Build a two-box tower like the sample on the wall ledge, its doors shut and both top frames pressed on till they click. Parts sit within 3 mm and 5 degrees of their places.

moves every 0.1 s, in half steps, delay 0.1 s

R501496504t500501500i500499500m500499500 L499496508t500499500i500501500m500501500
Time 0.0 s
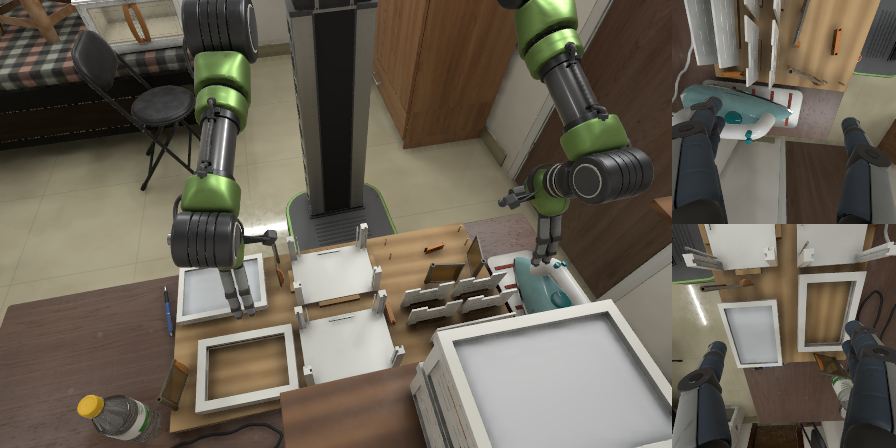C553 R453653335500600500524500403126t500425646i512574647m488574647e454568400 L594651361500600500476500597126t500575645i512426647m488426647e579555419

R499504506494498501500t500509500i500491500m500491500 L499502506496500499500t500491500i500509500m500509500
R495514507486496500500t500512500i500488500m500488500 L500512502487500496500t500488500i500512500m500512500
R492522513478494499500t500511500i500489500m500489500 L502520502479500495500t500489500i500511500m500511500
R489520520470492501500t500510499i500490499m500490499 L503526504470502492500t500489500i500511500m500511500
R489512534466492501500t500511500i500489500m500489500 L503520506466502491500t500489500i500511500m500511500
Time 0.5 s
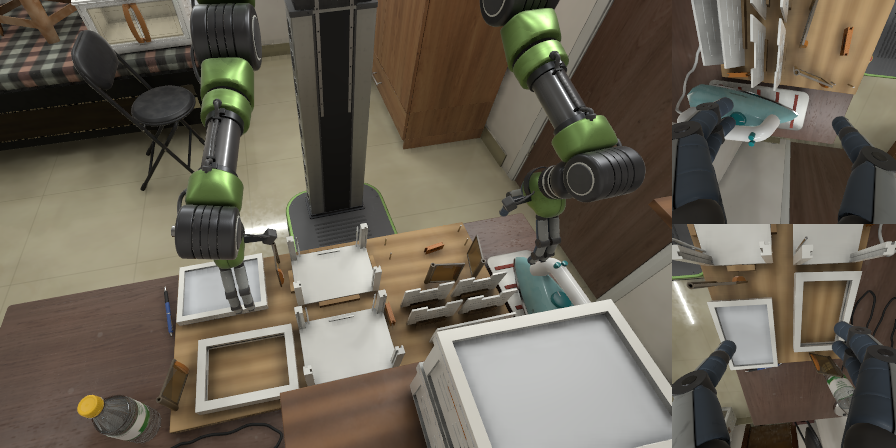C553 R452655335500600491526492404106t500437646i512561647m488561647e454574406 L594654360502600492477508597107t500563646i512439647m488439647e577564426

R487500545464492502500t500511500i500489500m500489500 L500512514466502491500t500489500i500511500m500511500
R486486557466492501500t500512500i500488500m500488500 L496498525466500491500t500489500i500511500m500511500
R486472567466490503500t500511500i500489500m500489500 L494488537466500491500t500489500i500511500m500511500
R488456577464490504500t500511500i500489500m500489500 L490474550466500491500t500489500i500511500m500511500
R487440587464492504500t500511500i500488500m500488500 L487458563466502491500t500489500i500511500m500511500
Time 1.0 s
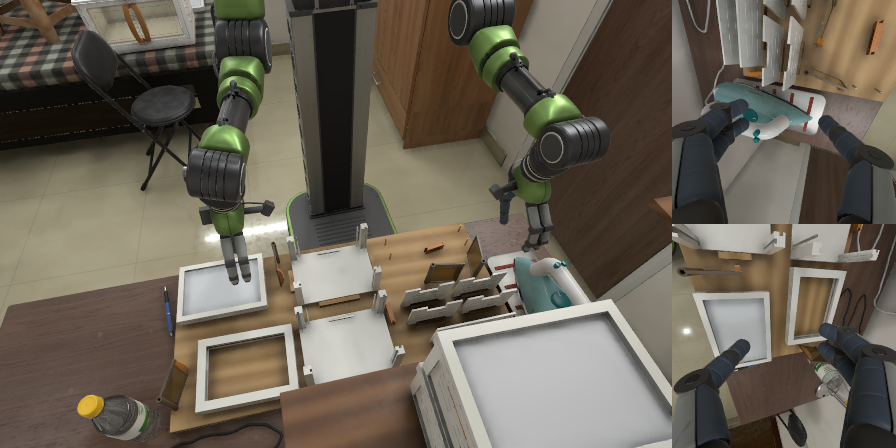C553 R449654346500594465533467411073t500454646i512544647m488544647e453592433 L594655364509594467479534592074t500546646i512455647m488455647e572585448

R488428593466494503500t500512500i500488500m500488500 L485442573466502491500t500489500i500512500m500512500
R488420595468496503500t500512500i500488500m500488500 L483430584466500491500t500488500i500512500m500512500
R489414589468502501500t500512500i500488500m500488500 L480422590468500491500t500488500i500512500m500512500
R492412582467512495500t500513500i500487500m500487500 L480416592470500492500t500487500i500513500m500513500
R495416570470520488500t500513500i500487500m500487500 L488414591472498492500t500487500i500513500m500513500
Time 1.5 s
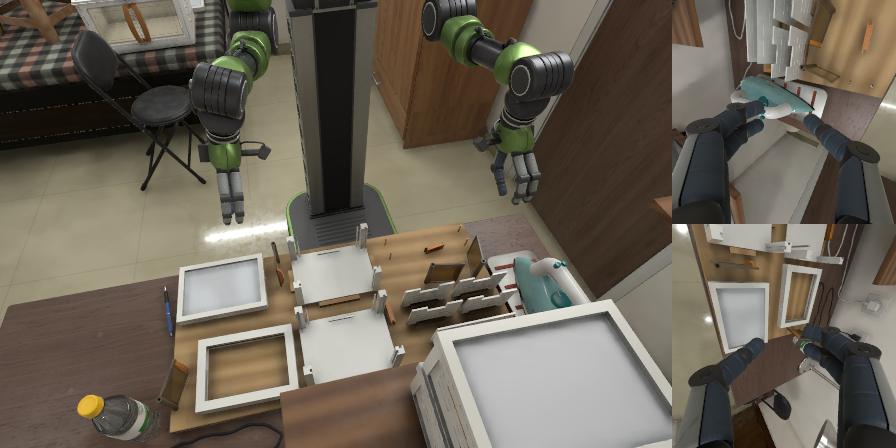C553 R447637365500582442535446424038t500472646i512527647m488527647e452600465 L590641381515582445483557580040t500529646i512472647m488472647e564598477

R495424557473524482500t500506498i500496499m500496499 L502416593475494494500t500495498i500504499m500504499
R497430549475526480500t500518493i500486495m500486495 L521422594477486493500t500483493i500514495m500514495
R499430547477528479500t500505499i500496499m500496499 L535428596481480495500t500496499i500503499m500503499
R501432546479528479500t500514494i500488496m500488496 L545434596483476497500t500486495i500512497m500512497
R501436544481524481500t500494503i500502502m500502502 L551438595483474497500t500504503i500499502m500499502
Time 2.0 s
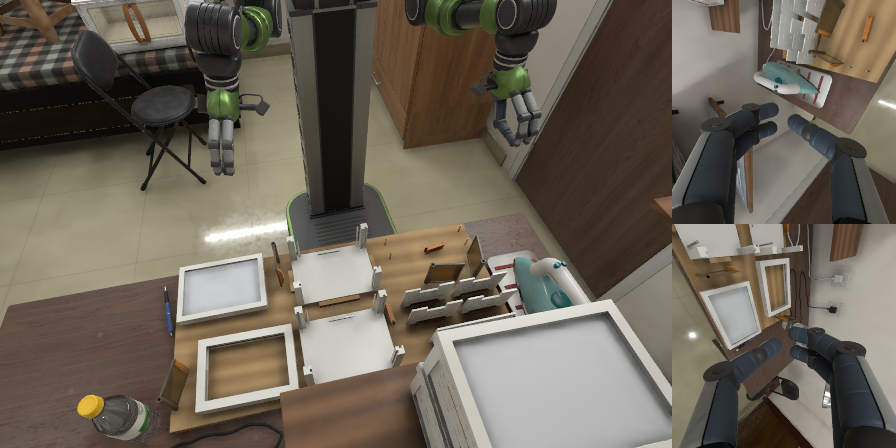C553 R446620377498569427513428432008t500489643i512513645m488513645e452599485 L593623402524570433480571567011t500513643i512485645m488485645e557600502

R500448538485520482500t500504499i500496499m500496499 L549444592485472496500t500494498i500505499m500505499
R501460530488514488500t500492504i500505503m500505503 L543448584487474496500t500485493i500512495m500512495
R501474518493508491500 L531456568490478498500t500505503i500497502m500497502
R499488508 L522466549493484497500
L511480531496490499500
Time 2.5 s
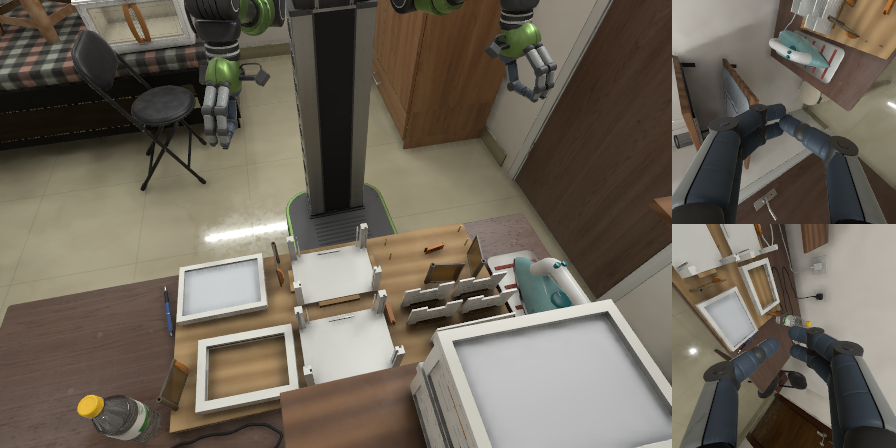C553 R446610384495562421497421439012t500485645i512514646m488514646e453597495 L603612420538563432470578555000t500507642i512491644m488491644e549598516

L506490515t500506502i500496501m500496501
Lt500502500
R500498502
hold
Li500499500m500499500
L494500499502506498500t500501500
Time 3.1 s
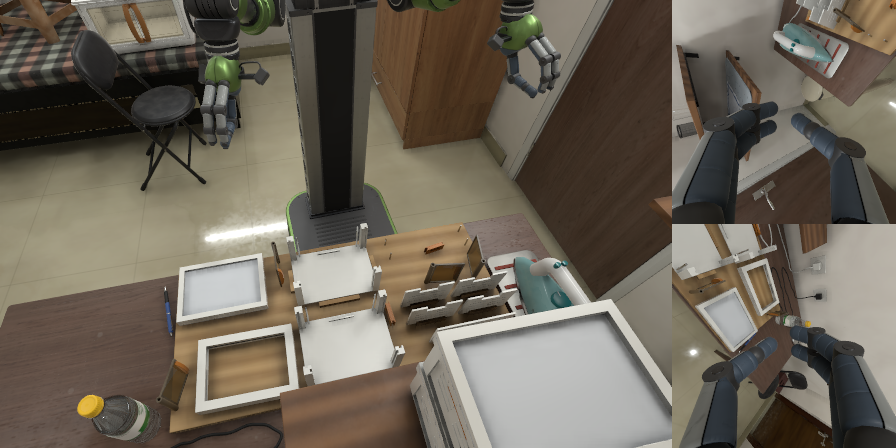C553 R446610384495561421496421439014t500484645i512515647m488515647e453597495 L604610423540562432468579553015t500517645i512485647m488485647e546597518

L489500496501514496500i500499500m500499500
L481500493503526493500i500499500m500499500
L476500491503536493500
L472500492505540493500
L470502492505542493500
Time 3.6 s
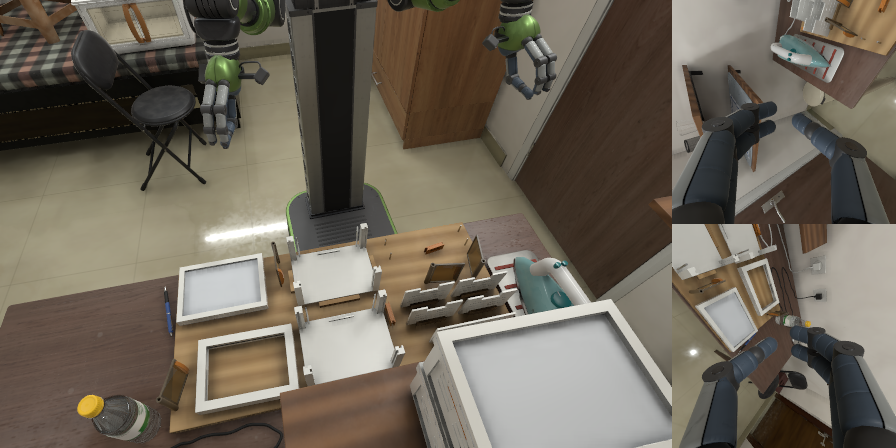C553 R446610384495561421496421439014t500484645i512515647m488515647e453597495 L601610421533562428478579558017t500518645i512484647m488484647e546597518

L469502495505542491500
L467502495505544491500
L467502499505544491500
L468502501505544493500
L468504503505544493500
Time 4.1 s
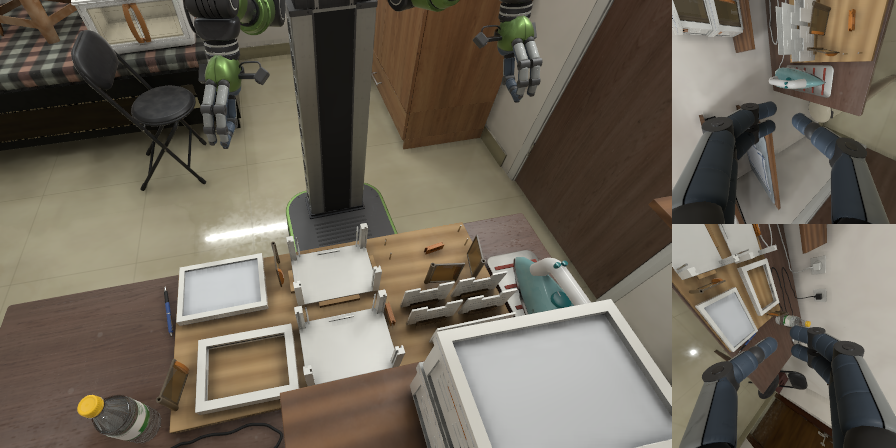C553 R446610384495561421496421439014t500484645i512515647m488515647e453597495 L594610419512563423504577564017t500518645i512484647m488484647e546597518

L468504505505542493500
L469504507505542491500
L469504509505542491500
L471504511505544491500
L472504512505544493500
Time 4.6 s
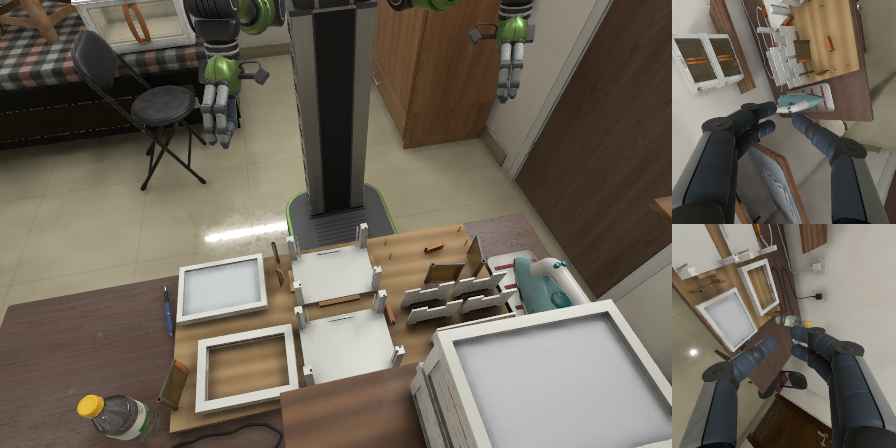C553 R446610384495561421496421439014t500484645i512515647m488515647e453597495 L586611420490566426529573561017t500518645i512484647m488484647e546597519

L472506514505544493500
L472506516505542493500
L474506518505542491500
L475506520505542491500
L475506522505544491500
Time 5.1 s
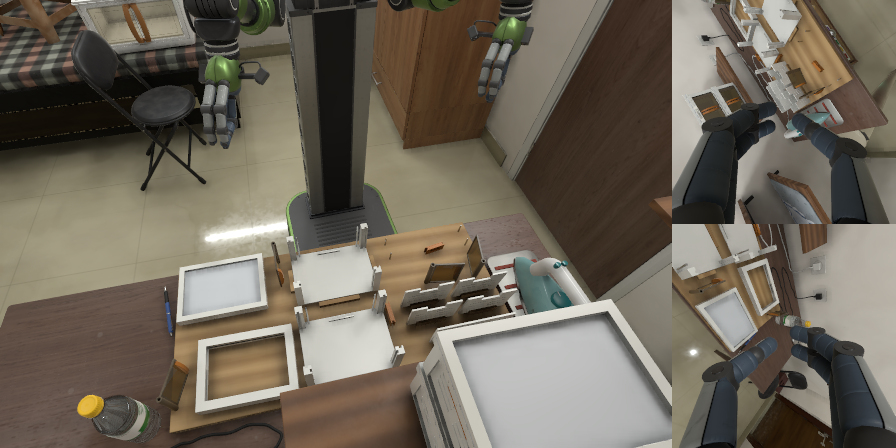C553 R446610384495561421496421439014t500484645i512515647m488515647e453597495 L580613423471570435552569550017t500518645i512484647m488484647e546597518

L477506524505544493500
L481506523503540493500
L483506523503536493500
L487504518503530493500
L490502514503522495500
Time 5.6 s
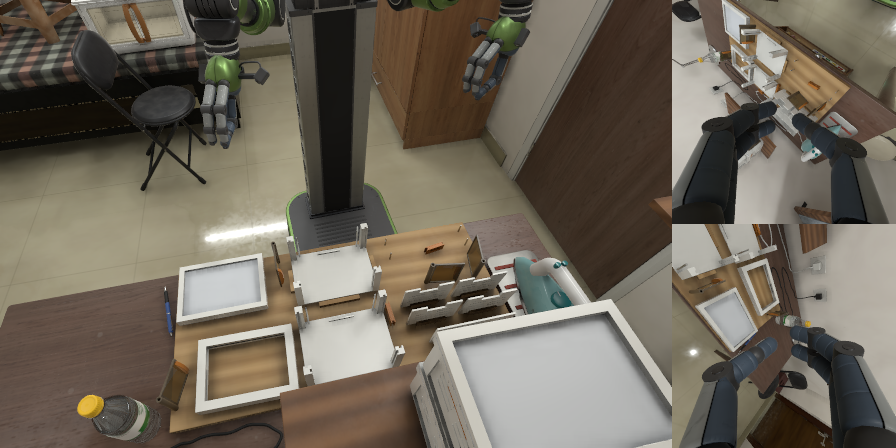C553 R446610384495561421496421439014t500484645i512515647m488515647e453597495 L574614428456574449570564533017t500518645i512484647m488484647e546597519

L495502509502514498500
hold
hold
hold
L498498502 B501500500
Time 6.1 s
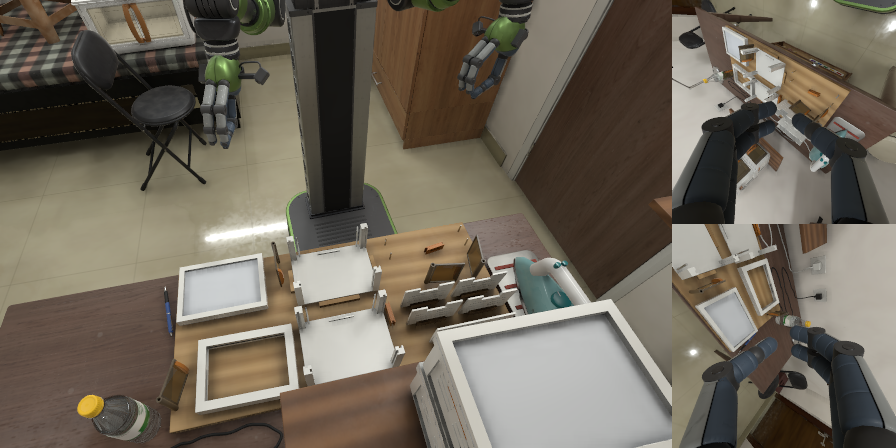C553 R446610384495561421496421439014t500484645i512515647m488515647e453597495 L573615430453576455574562526017t500518645i512484647m488484647e546597519

B508503499
B521508498
B534514497
B544517496
B551519495
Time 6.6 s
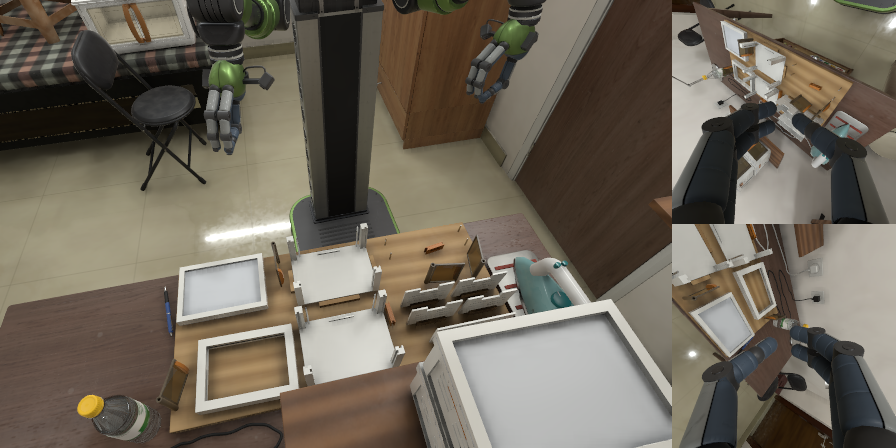C553 R450609377495561421495421439014t500484645i512515647m488515647e458597488 L578614422453575455575562525017t500518645i512484647m488484647e551597511

B553520495
B550519495
B542516496
B532513497
B519508498
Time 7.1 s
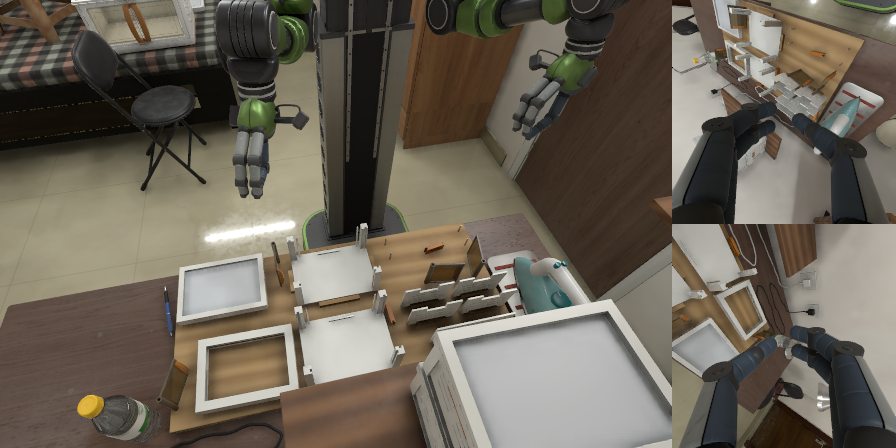C553 R466610351493562422495421438014t500484645i512515647m488515647e474597465 L594615395451576456575562524017t500518645i512484647m488484647e568597487

hold
hold
hold
hold
L503502493
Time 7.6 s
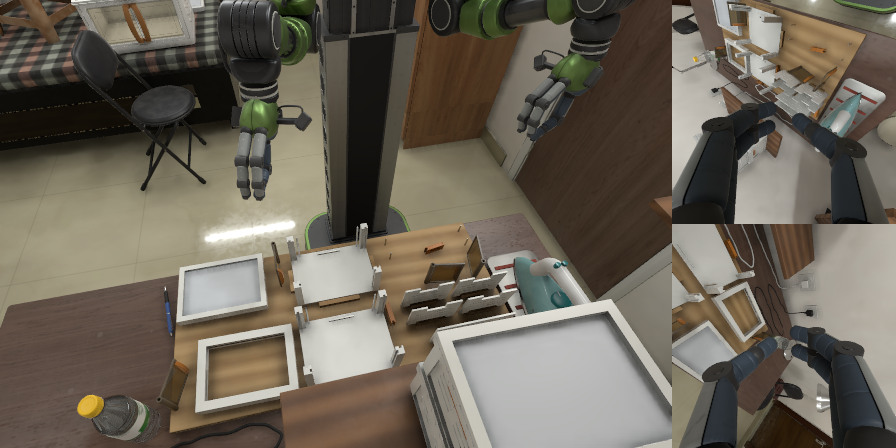C553 R466609351493561421494421439014t500484645i512515647m488515647e477597462 L594614394451575456575562524017t500518645i512484647m488484647e570597483

hold
hold
hold
hold
hold
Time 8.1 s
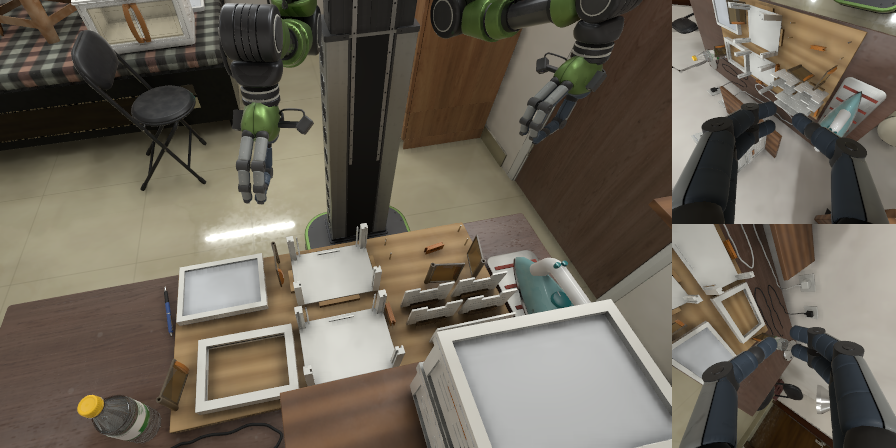C553 R467610350493562421495421439014t500484645i512515647m488515647e477597461 L595615393451576456575562524017t500518645i512484647m488484647e571597482

hold
hold
R511506490500490502500
R523512480499480506500
R536520470497470509500
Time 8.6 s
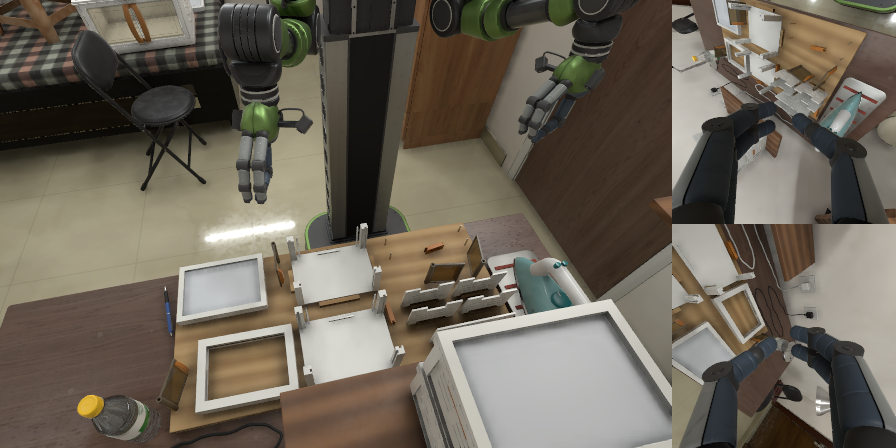C553 R468610349495562421497421439014t500484645i512515647m488515647e477597461 L595615393451576456575562524017t500518645i512484647m488484647e571597482

R543524465498462510500
R547528464498458510500
R549528464496458513500
R552530468496458513500
R552528470498456512500
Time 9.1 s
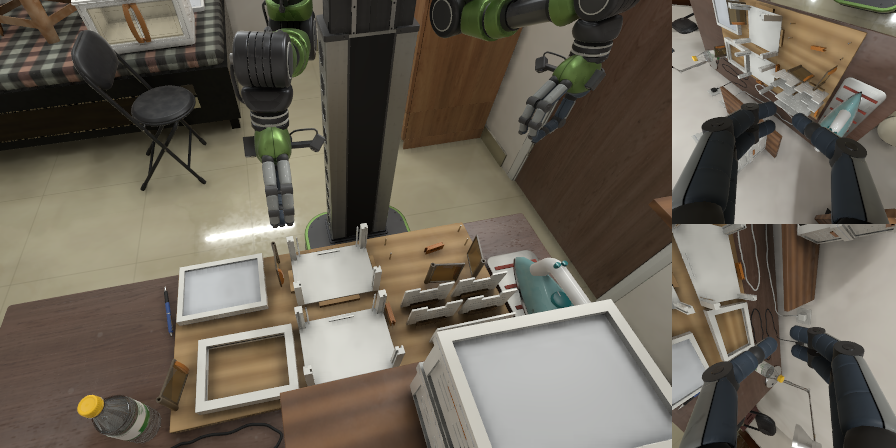C553 R478616341513560421521421443014t500484645i512515647m488515647e475598456 L595615393451576456575562524017t500518645i512484647m488484647e571597482

R553528474498456512500
R553530476498456512500
R554530480498458512500
R554530482498458512500
R552530486496458513500
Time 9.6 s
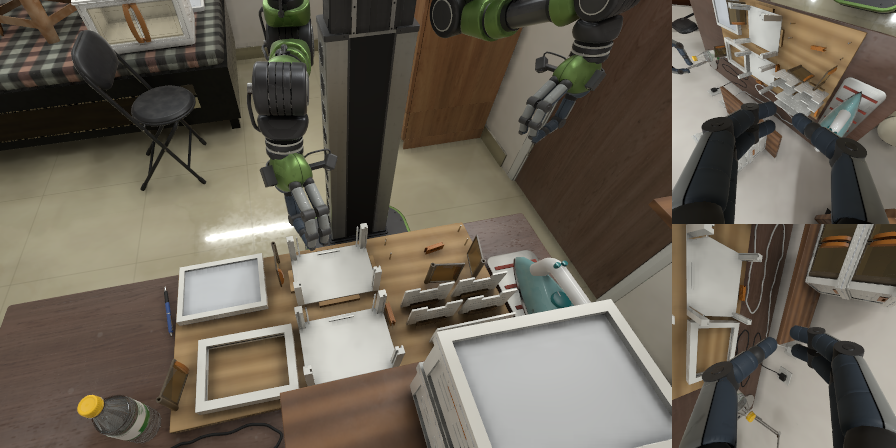C553 R491623335533561428546423456014t500484645i512515647m488515647e474599451 L595615393451576456575562524017t500518645i512484647m488484647e571597482

R552530486496458515500
R553532490496458515500
R551532492498458514500
R552532494498458512500
R550532494498458514500
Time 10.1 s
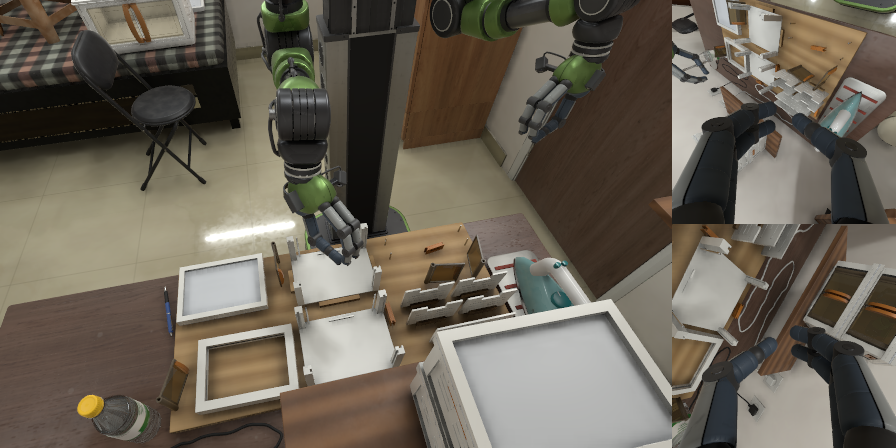C553 R503630333548564440566429476014t500484645i512515647m488515647e473600446 L595615393451576456575562524017t500518645i512484647m488484647e571597482

R548532499498458514500
R548532499496458515500
R547532503496456515500
R545532503496458515500
R543532505498458514500
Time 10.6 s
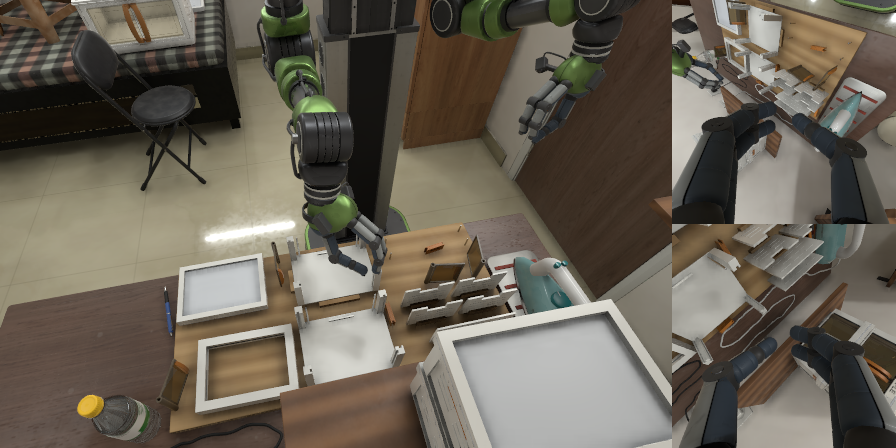C553 R513637332557569454576436498014t500484645i512515647m488515647e474600440 L595615393451576456575562524017t500518645i512484647m488484647e571597482

R544532507498458514500
R544532507496458515500
R542532508496458515500
R538532510496458515500
R536530511497458517500
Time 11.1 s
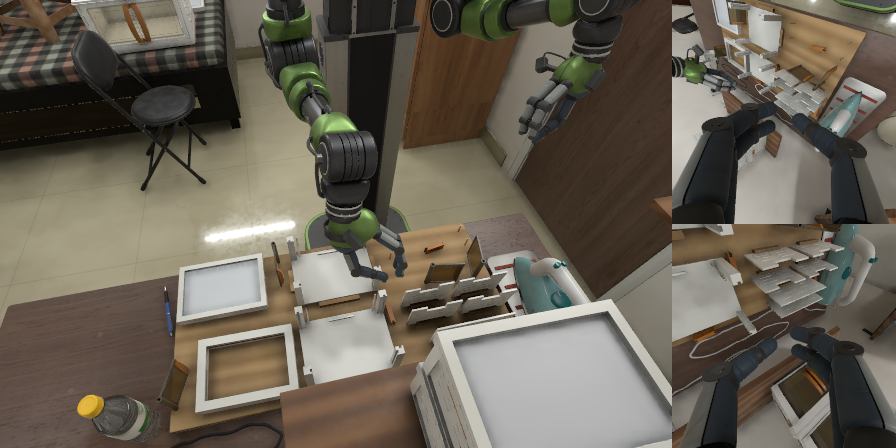C553 R524646334561575474579446528014t500484645i512515647m488515647e475600435 L595615393451576456575562524017t500518645i512484647m488484647e571597482

R536532513497458517500
R536530513497460517500
R534530513496460515500
R530530514496460515500
R528530512496458515500
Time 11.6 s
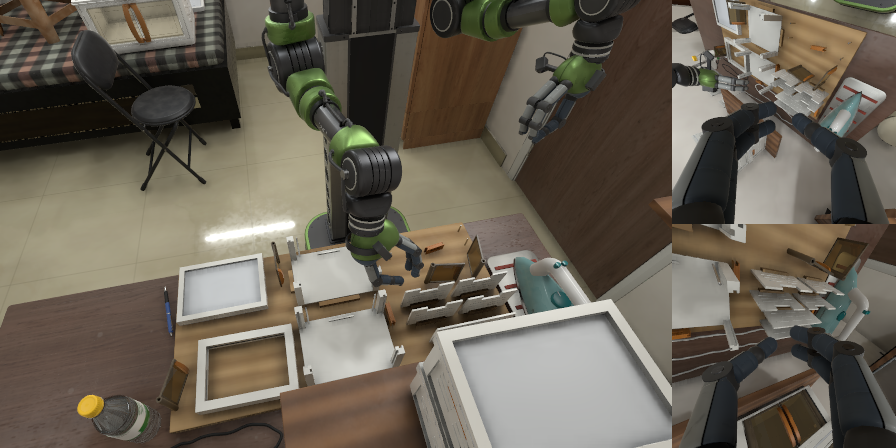C553 R532653336556582491572457554014t500484645i512515647m488515647e478600430 L595615393451576456575562524017t500518645i512484647m488484647e571597482

R528530512495458517500
R528530514495458517500
R528528514495460517500
R526528512495460517500
R524528512495460517500
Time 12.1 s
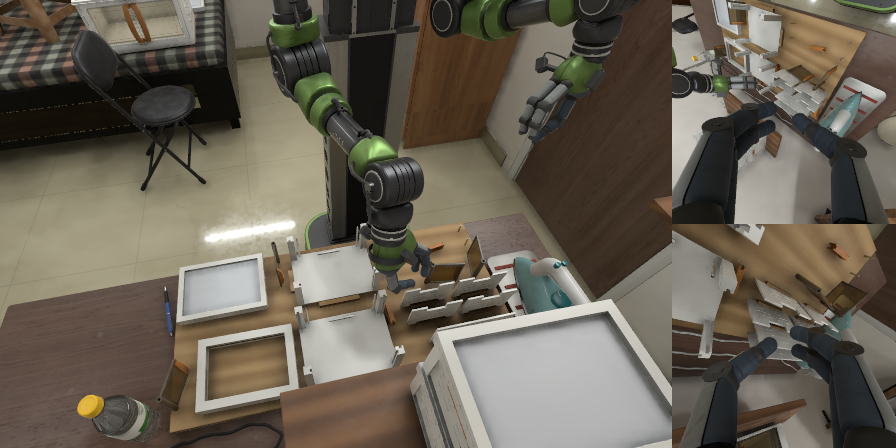C553 R538660339546589504556467576014t500484645i512515647m488515647e481600426 L595615393451576456575562524017t500518645i512484647m488484647e571597482

R524526512495458517500
R522526513497458517500
R520526511495460517500
R520524511495460517500
R520522511494460515500
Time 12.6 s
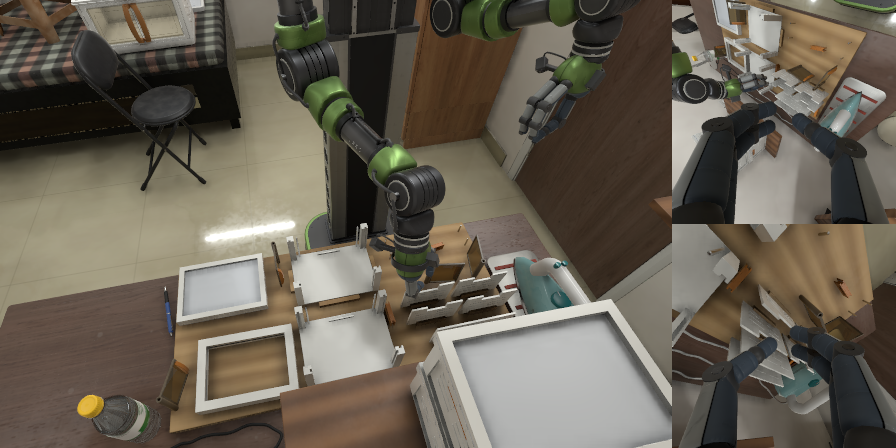C553 R543667342530594513533477592014t500484645i512515647m488515647e484599422 L595615393451576456575562524017t500518645i512484647m488484647e571597482

R520522511494460515500
R519522507493460517500
R519520507493458517500
R519520507493458517500
R519518507492460515500
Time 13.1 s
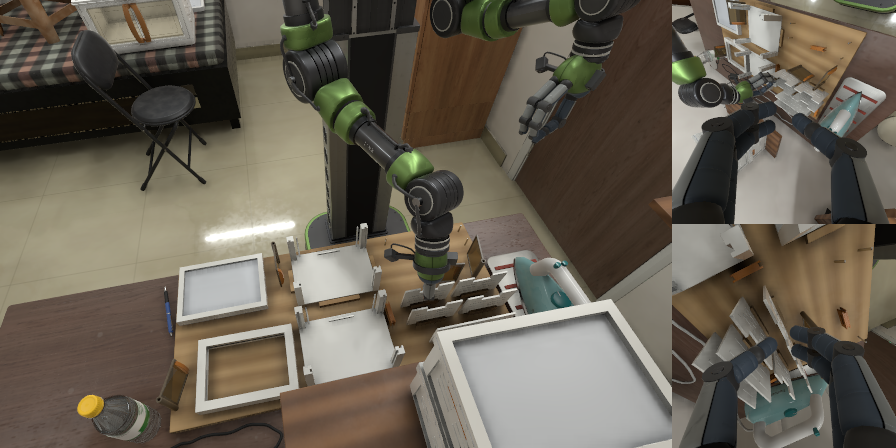C553 R547672344513598516505484599014t500484645i512515647m488515647e488598420 L595615393451576456575562524017t500518645i512484647m488484647e571597482

R517516505494464515500
R513514506494470513500
R510508502495478509500
R507506503497486507500
R503502504499490504500
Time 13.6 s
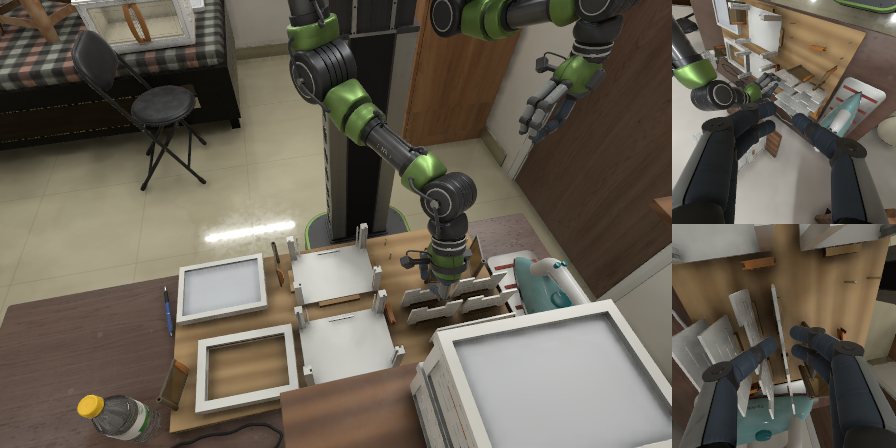C553 R550675344499599513483487598014t500484645i512515647m488515647e492597418 L595615393451575456575562524017t500518645i512484647m488484647e571597482

R500502502498494502500
R500500502
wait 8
R498498502
hold
hold
R498514502
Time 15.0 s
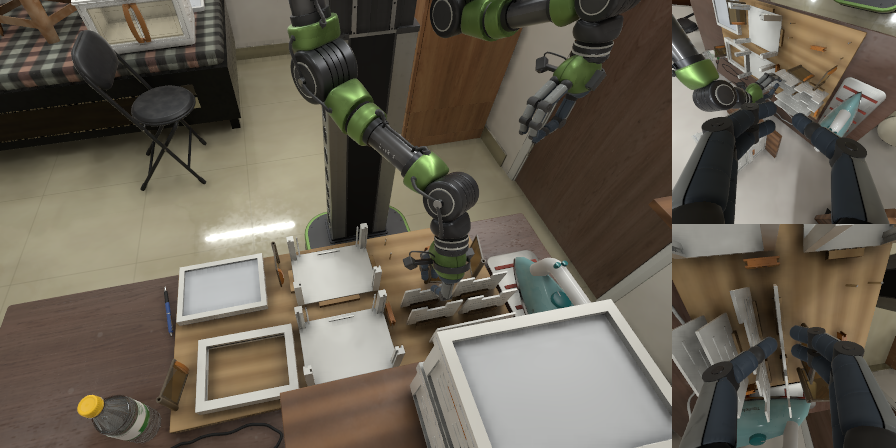C553 R551676344497599512479488597014t500484645i512515647m488515647e493596417 L595615393451575456575562524017t500518645i512484647m488484647e571597482

R498530502
R498544502
R498546502
R498540502
R498530502
